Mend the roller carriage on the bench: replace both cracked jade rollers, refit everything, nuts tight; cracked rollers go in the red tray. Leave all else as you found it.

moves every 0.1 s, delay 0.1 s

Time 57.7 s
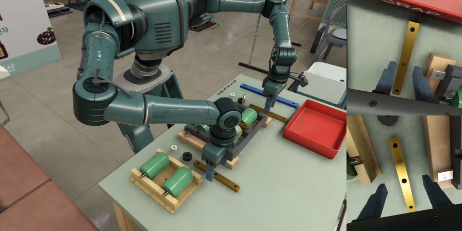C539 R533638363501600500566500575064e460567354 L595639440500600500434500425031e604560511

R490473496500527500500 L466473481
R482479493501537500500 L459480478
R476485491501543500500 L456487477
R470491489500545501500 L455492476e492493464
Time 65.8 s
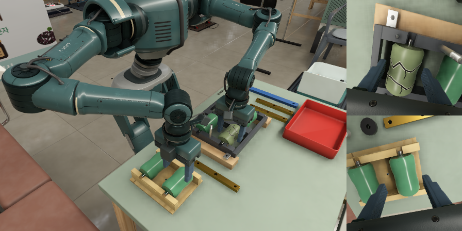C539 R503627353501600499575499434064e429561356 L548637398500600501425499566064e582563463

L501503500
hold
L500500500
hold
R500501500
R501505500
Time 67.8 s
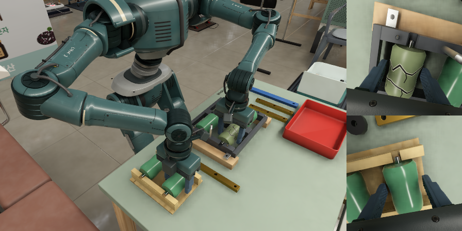C539 R504640353501600500575499434059e431565355 L548639398500600500425500566056e582565462

hold
hold
L500500500500500500492
R500500500499500500493 L500499500
L500492500
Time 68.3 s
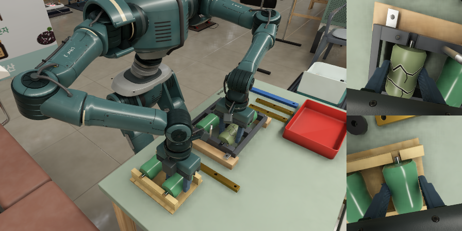C539 R504640353501600500575499434051e431565355 L548639398500600500425500566051e582565462

R500499500 L500484500
R500491500500500501500 L499477500
R500482500 L499472500
R500476500 L499471500
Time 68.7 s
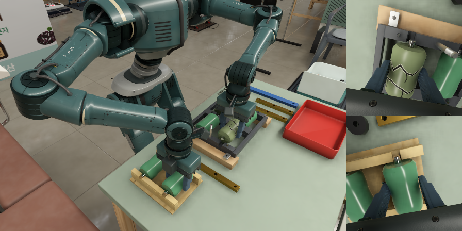C539 R504637353500600500575500434051e431565355 L548631398500600500425500566051e583561463

R501474501 L502474501
R507475507 L512481502
R515476514 L524489503499500499500
R524475523 L536494504498500498500
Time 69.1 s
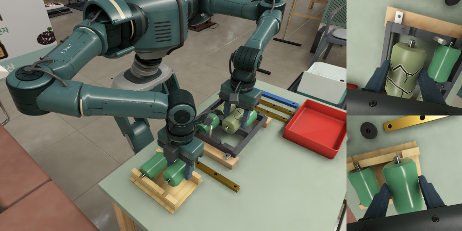C539 R506626355500600500575500434051e431562355 L552622399500600500425500566051e585556464

R530475530 L544497504498501498500
R533476533 L549498505498500498500
R534479534e540491496 L549499505497500497500
R534483535 L549499505497500497500e511499518
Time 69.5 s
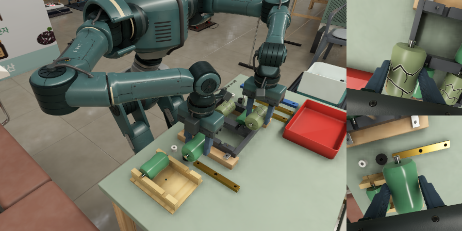C539 R520616368500600500575500434051e444560353 L571621400503600497425505566051e591555472

R535487536 L549500506498500497500e509497516
R536494537 L549500505498500497500
R536502537 L548501505498500497500
R534512534 L548501505498500498500
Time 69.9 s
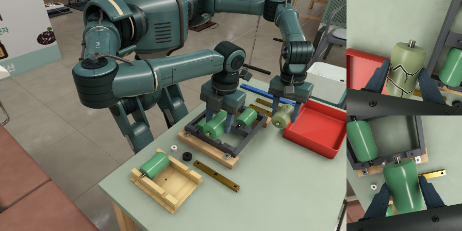C539 R536612384500600500575500434051e464557354 L593621402508600493425510566051e595555479

R530521531 L548502505498500498500
R522526523 L547503505498500497500
R514526515 L545504505497500497500
R506522507 L537505504498500497500
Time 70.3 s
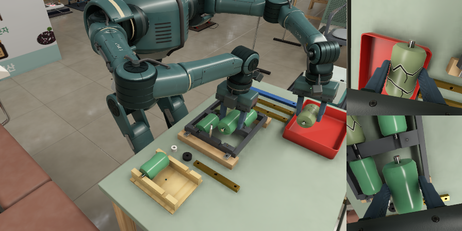C539 R548622396500600500575500434051e482562359 L615623404511599490426514566051e597557483

R501516502 L527508503499500498500
R500509500 L513515501
R500505500 L504521500
L500524500
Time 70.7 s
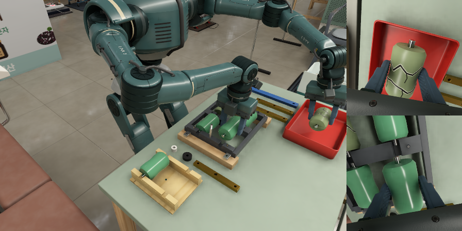C539 R549628397500600500575500434051e484566360 L624629405513599489426517566051e597561482

R499500500 L500524500
L499523500
L499519500
L500513500
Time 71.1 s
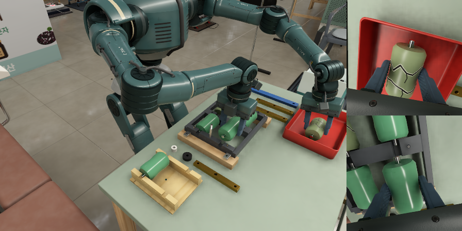C539 R549629397500600500575500434051e484566360 L624640405513599489426517565051e595566481

L500507500
L500503500
hold
hold
R501500500
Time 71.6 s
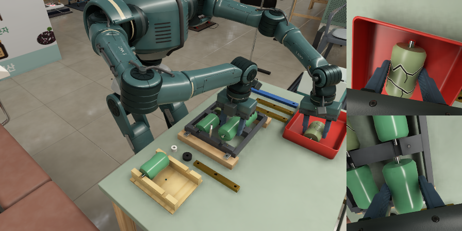C539 R549629397500600500575500434051e484566360 L624643405513599489426517565051e594569480

R501501501
R501502501
R500504500
R500505500
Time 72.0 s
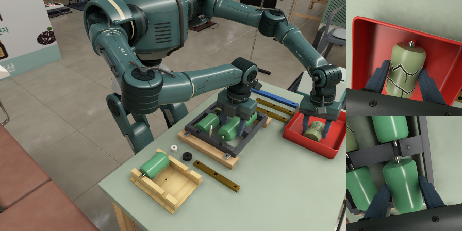C539 R549630397500600500575500434051e484566361 L624643405513599489426517565051e595569480

R500505500
R500504500
R500504500
R500504500
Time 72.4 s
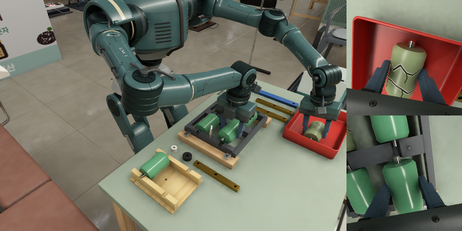C539 R549632397500600500575500434051e484568361 L624643405513599489426517565051e595569480

R501504500
R500505500
R500505500
R500504500
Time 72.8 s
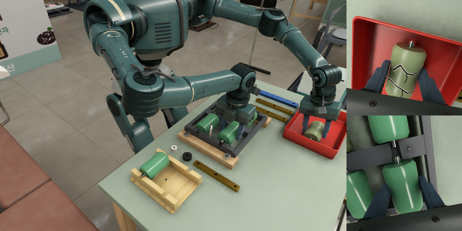C539 R549634397500600500575500434051e484569361 L624643405513599489426517565051e595569480

R500504500
R500505500
R500505500
R500503500
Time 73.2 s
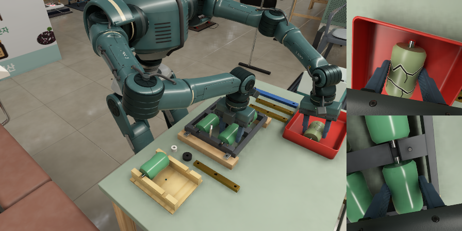C539 R549637397500600500575500434051e484570361 L624643405513599489426517565051e595569480

hold
hold
R500501500499500500513 L500501500500500500513
R500500500
L500500500
